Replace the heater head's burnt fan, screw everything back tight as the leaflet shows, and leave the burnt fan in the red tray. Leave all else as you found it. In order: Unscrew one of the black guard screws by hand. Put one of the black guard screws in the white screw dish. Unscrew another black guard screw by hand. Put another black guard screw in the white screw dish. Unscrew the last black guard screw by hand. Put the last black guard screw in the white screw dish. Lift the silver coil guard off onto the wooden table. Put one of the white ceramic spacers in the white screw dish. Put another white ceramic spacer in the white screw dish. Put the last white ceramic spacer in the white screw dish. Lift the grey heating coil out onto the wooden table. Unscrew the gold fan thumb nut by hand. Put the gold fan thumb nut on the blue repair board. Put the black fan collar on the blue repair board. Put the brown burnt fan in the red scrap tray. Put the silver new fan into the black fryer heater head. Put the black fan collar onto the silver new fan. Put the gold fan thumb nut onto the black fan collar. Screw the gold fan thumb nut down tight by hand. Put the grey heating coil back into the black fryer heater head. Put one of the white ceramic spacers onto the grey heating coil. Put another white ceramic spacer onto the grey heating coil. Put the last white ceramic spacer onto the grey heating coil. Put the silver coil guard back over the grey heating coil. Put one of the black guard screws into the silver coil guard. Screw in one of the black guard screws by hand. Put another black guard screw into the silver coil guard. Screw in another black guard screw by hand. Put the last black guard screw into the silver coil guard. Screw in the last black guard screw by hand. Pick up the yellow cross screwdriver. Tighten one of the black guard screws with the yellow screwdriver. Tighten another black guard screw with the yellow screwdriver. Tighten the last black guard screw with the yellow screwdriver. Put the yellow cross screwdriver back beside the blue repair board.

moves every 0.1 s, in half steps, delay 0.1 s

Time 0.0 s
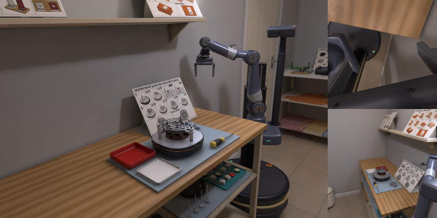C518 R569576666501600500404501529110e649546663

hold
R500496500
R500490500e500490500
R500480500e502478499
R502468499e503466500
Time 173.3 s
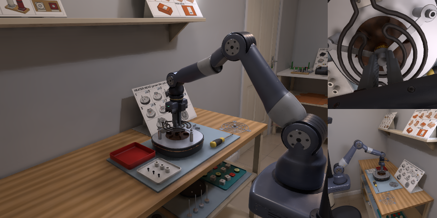C518 R512608521499600500571500570015e567512469

hold
R503496500
hold
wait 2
R502490499
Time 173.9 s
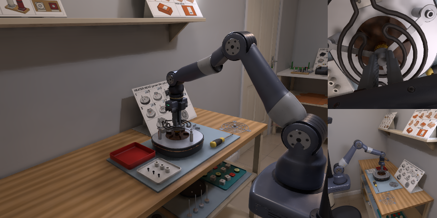C518 R512607522499600500571500570015e568512469

R503482498
R502470496
R499460496
R493454488
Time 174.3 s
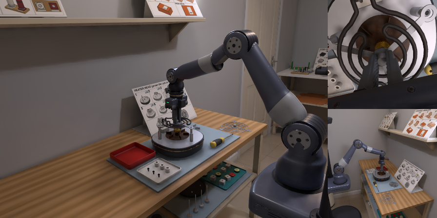C518 R512603521499600500571500570015e569511468

R485454474503500500500
R472462456
R462472439501500502500
R452484426502500503500
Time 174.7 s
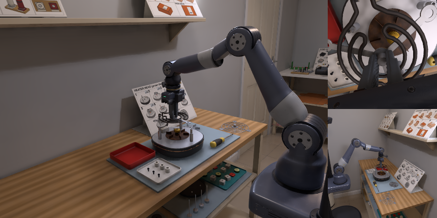C518 R507595514499600502571500570015e569508463

R446492418504500505500
R443498413
R441500411502500503500
R443506413502500503500
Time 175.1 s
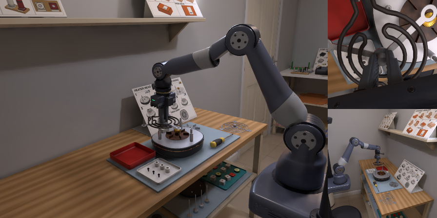C518 R495594496497600504571499570015e566506455

R444512415502500503500
R445520416501500504500
R446526418502500506500
R447532420504500505500
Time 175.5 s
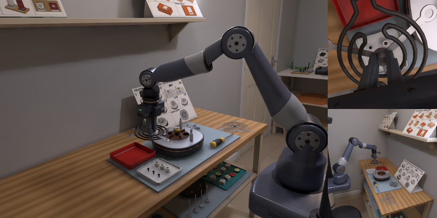C518 R482598477495600506571500570015e560508447

R447534420
R446536418502500503500
R447536420
R447536420502498503500
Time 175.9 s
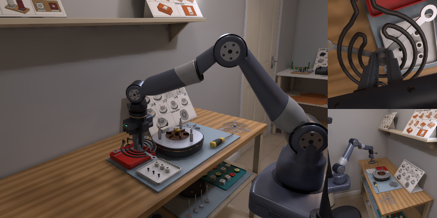C518 R469606459493599509571499570015e552512440

R447534422504498505500
R449534421502500506500
R449534421501500504500
R457528432502500503500
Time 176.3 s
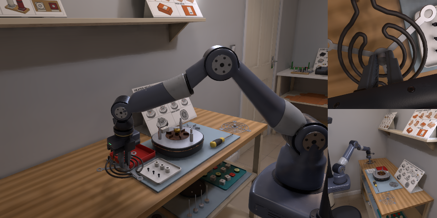C518 R458614441490599510571499570015e542521432

R465522446502500503500
R477514462
R486510475
R495502486
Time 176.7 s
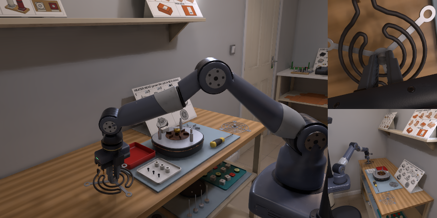C518 R450619431489599512571499570015e536529426

hold
hold
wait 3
R502496503
hold
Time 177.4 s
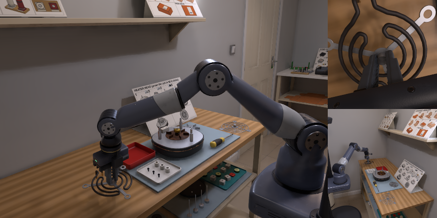C518 R450620430489599512571500570015e535530425

hold
R503496500501500502500
hold
R503498500
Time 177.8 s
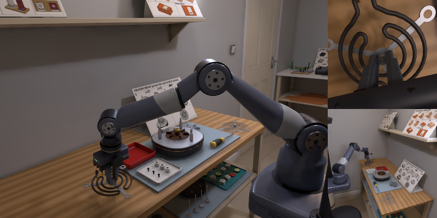C518 R450620430488599512571500570015e535530425

R503506500
R503516500
R503526500
R503534500
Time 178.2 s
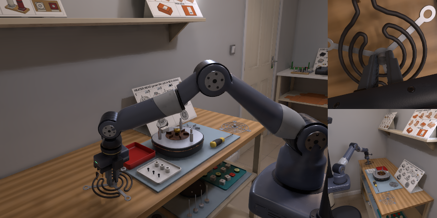C518 R450623430489599512571500570015e535530425

R504536499
R504534499
R502522499
R502512499
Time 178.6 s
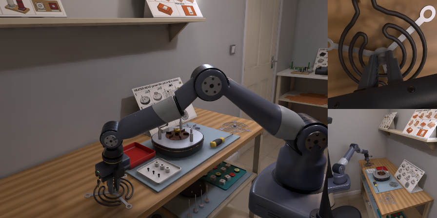C518 R450631430489599512571499570015e533534425

R503504500
hold
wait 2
R502498499
R502500499
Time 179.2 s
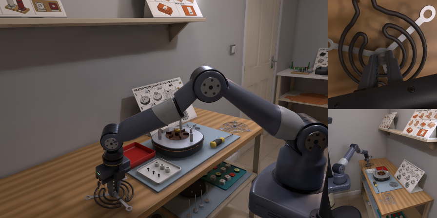C518 R450632430488599512571500570015e532535425

R502504499
R502504499
R503504500
R503504500
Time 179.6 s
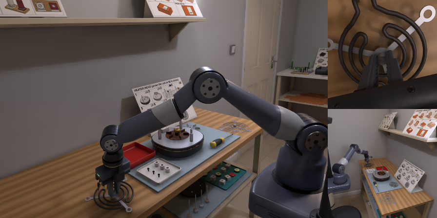C518 R450633430489599512571500570015e532535425

R503506500
R503504500
R503498500
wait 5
R503498500500500500513
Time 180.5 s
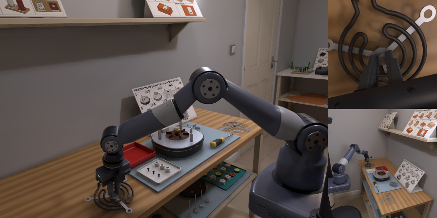C518 R450634430488599512571500570015e531536425

hold
hold
hold
hold
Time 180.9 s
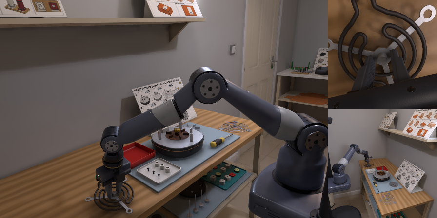C518 R450634430488599512571500570028e531536425

hold
R503492500
R503482500
R505470504500504500500
R507464510498508501500
R517458522497520500500
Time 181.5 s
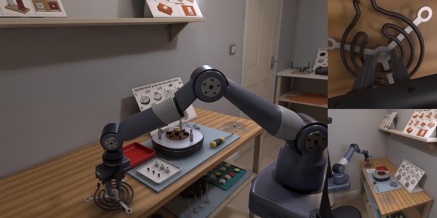C518 R450631430489599513572499570028e532534425

R529456538499534498512
R543460558497550500500
R553466570496562498500
R559470583494574499500
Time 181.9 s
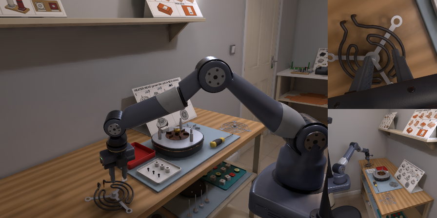C518 R455622438492599513587500550037e537527429

R563472588494580499500
R566474588494580499500
R567474590494582499500
R564474589496580501500
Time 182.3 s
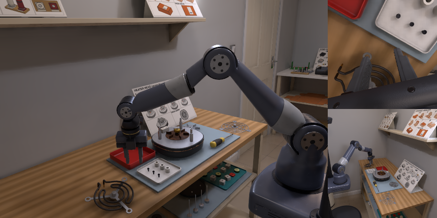C518 R468616457500599512600501493040e544520438

R563474588496580501500
R563474588497582502500
R563474588497580502500
R564472589498580504500
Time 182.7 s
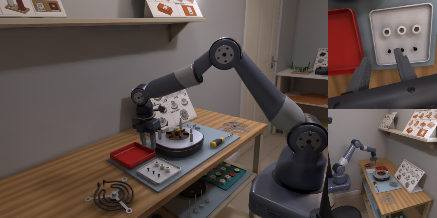C518 R482611476505600506577500436040e551515448

R563474588498580504500
R561474589498582504500
R561478589499580506500
R560484587499578506500
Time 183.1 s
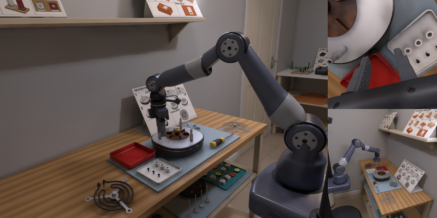C518 R495605496504600501525500403040e560511457

R559488586501576504500
R552494576502568503500
R543498560502554503500
R531500544501538502500
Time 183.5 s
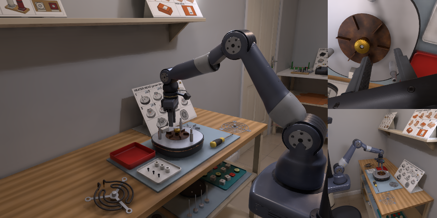C518 R507603515501600500468500405040e566510465

R520500527501524502500
R511500512500512500500
R504498502500504500500
hold
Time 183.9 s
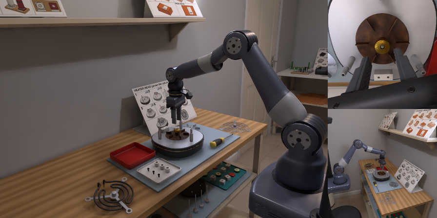C518 R512603522500600500449500414040e568511468

R502498499
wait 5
R502506496
R502516496
R503526498
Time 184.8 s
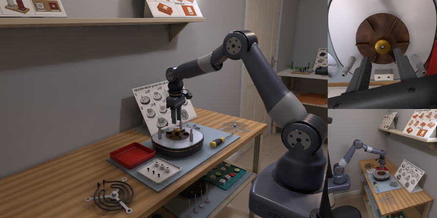C518 R512604522500600500449500414040e568511468

R503534498
R503538498
R503534498
R502526499
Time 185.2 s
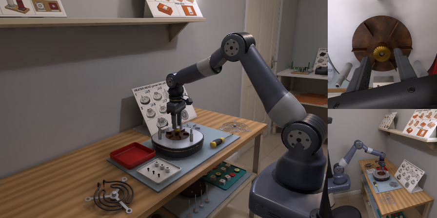C518 R512611521500600500449500414040e567513469

R502514499
R502506499
R503502500
hold
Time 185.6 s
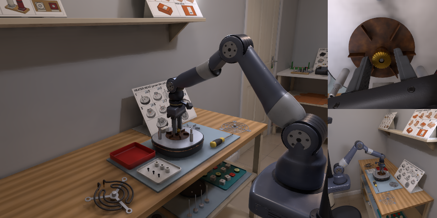C518 R512615521500600500449500414040e566514470

R502498499500500500460
hold
hold
hold
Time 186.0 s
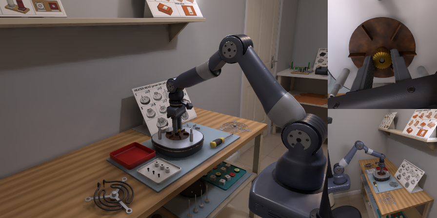C518 R512615521500600500449500414029e565514471

hold
hold
R500498497500450500500
R500498497500400500500
R500498497500382500500
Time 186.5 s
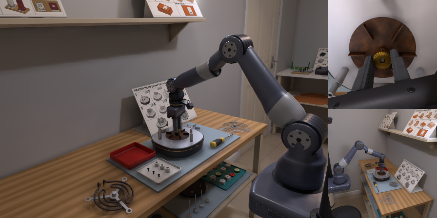C518 R512615521500600500462500408028e565514471

R500498497500382500500
R500498497502382499500
R502498496502380499500
R502498496502380499500
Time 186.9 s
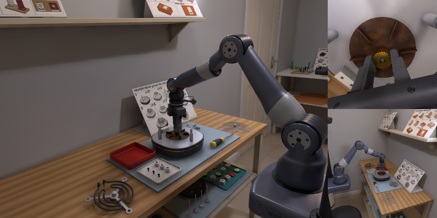C518 R512615521500600500547500412028e566514471

R502498496500382500500
R502498496500380500500
R502498496500380500500
R502498496502380499500
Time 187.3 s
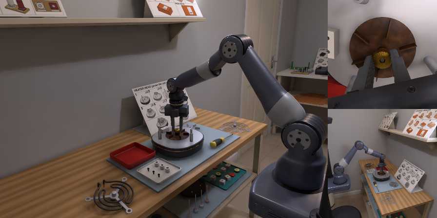C518 R512615521500600500598500483028e566514471

R502498496502380499500
R502498496500380497500
R502498496500380497500
R502498496500380497500
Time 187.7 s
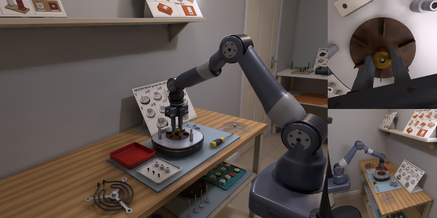C518 R512615521499600500575501566028e566514471

R502498496500380497500
R502498496502380499500
R502498496502382499500
R503498498502382499500
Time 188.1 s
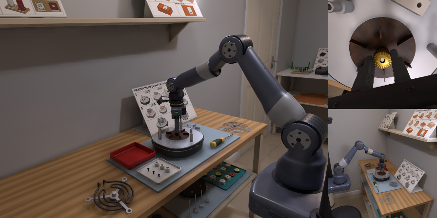C518 R512615521500600499495501600028e566514471

R503498498502380499500
R503498498502380499500
R503498498502380499500
R503498498502380499500
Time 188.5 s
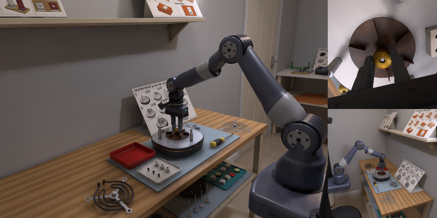C518 R512615521500600499419501558028e565514471

R503498498502382499500
R503498498502380499500
R503498498502388499500
R503498498500432500500
